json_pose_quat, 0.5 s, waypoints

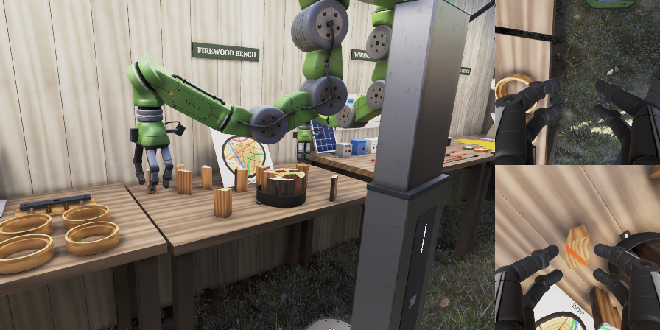R 505 -316 141, -1 0 -100, -70 72 1, 43, tips 18 -31 146, 18 29 146, -18 29 146, -18 -29 146. L 279 567 249, 0 0 -100, -100 3 0, 43, tips 18 29 147, 18 -30 147, -18 -29 146, -18 30 146. Base. Camera -432 888 484, 72 -65 -25, -66 -75 2
{"right": {"position": [0.505, -0.316, 0.141], "rotation": [0.003, 0.375, -0.927, -0.002], "gripper": 0.043, "thumb": [0.018, -0.031, 0.146], "index": [0.018, 0.029, 0.146], "middle": [-0.018, 0.029, 0.146], "ring": [-0.018, -0.029, 0.146]}, "left": {"position": [0.279, 0.567, 0.249], "rotation": [0.001, 0.695, -0.719, 0.000], "gripper": 0.043, "thumb": [0.018, 0.029, 0.147], "index": [0.018, -0.030, 0.147], "middle": [-0.018, -0.029, 0.146], "ring": [-0.018, 0.030, 0.146]}, "base": [0.000, 0.000, 0.000]}

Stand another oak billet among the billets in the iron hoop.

{"right": {"position": [0.505, -0.316, 0.111], "rotation": [0.002, 0.375, -0.927, -0.002], "gripper": 0.037, "thumb": [0.018, -0.026, 0.147], "index": [0.018, 0.025, 0.147], "middle": [-0.018, 0.025, 0.147], "ring": [-0.018, -0.025, 0.147]}, "left": {"index": [0.018, -0.030, 0.146], "middle": [-0.018, -0.029, 0.147], "ring": [-0.018, 0.029, 0.146]}}
